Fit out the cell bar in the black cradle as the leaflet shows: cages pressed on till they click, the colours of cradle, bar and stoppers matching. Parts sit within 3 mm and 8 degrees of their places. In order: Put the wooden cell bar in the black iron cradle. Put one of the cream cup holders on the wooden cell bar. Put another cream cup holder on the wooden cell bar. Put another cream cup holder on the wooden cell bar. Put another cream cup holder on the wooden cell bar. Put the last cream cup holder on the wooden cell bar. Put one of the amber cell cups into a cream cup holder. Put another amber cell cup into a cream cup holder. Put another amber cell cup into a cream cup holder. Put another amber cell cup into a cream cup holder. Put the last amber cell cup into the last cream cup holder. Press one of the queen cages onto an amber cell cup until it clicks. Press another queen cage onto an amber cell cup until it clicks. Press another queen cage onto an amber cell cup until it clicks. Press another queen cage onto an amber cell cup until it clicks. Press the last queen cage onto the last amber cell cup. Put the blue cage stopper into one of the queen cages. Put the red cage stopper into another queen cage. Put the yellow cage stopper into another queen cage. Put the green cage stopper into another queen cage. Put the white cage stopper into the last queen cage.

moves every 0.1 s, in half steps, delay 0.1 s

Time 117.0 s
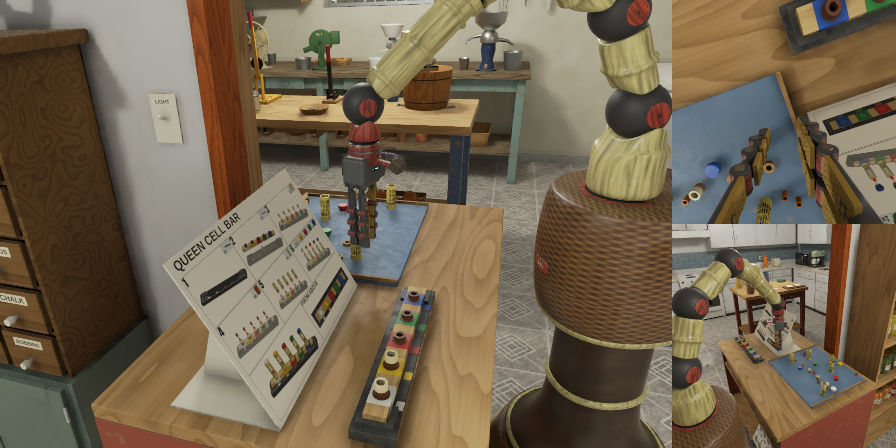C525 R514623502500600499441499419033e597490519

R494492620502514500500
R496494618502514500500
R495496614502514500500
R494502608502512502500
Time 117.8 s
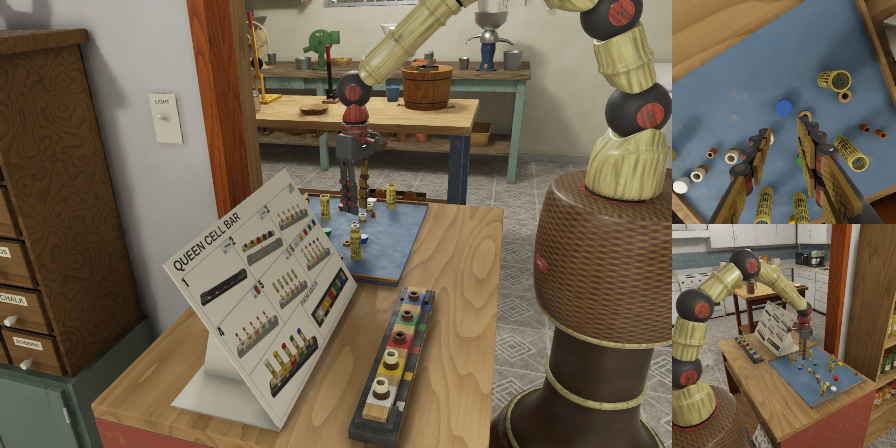C525 R511626547500600499430500428033e594492539

R500540538
R501542522
R501534510
R502524502
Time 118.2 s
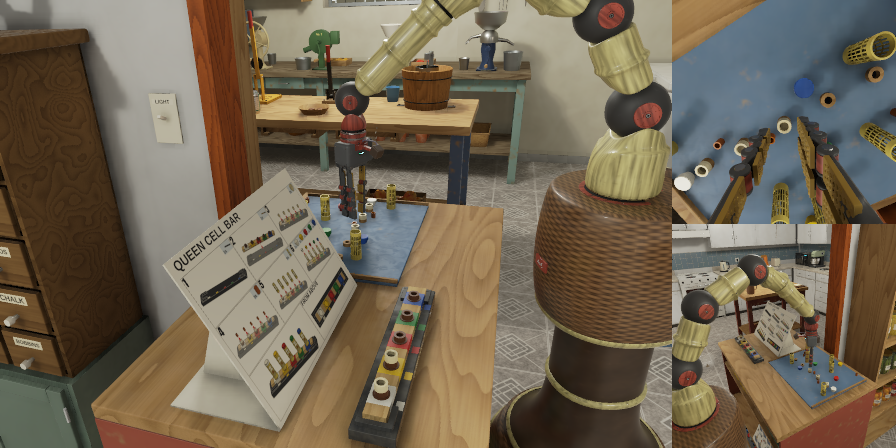C525 R510633553501600500430500429033e590497542

hold
Re478500501
hold
hold
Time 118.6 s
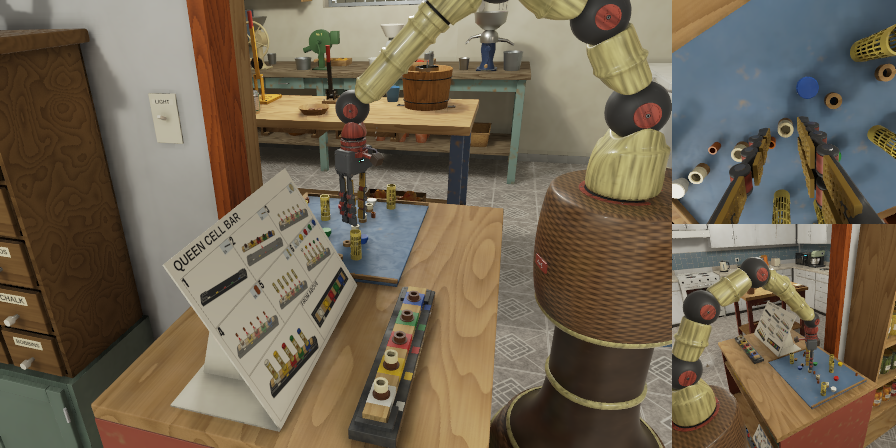C525 R510636553500600500430500429033e589497542

hold
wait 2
R504496497
hold
hold
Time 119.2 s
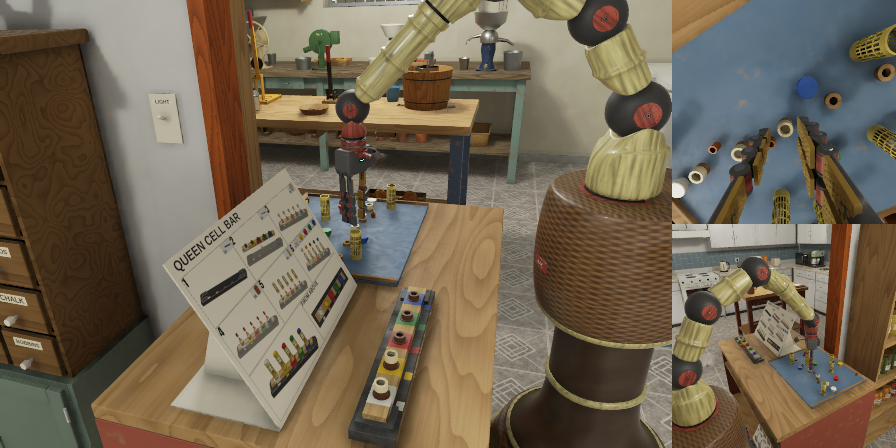C525 R510636553500600500430500429033e589497542

hold
R500512500
R500528500
R500532500
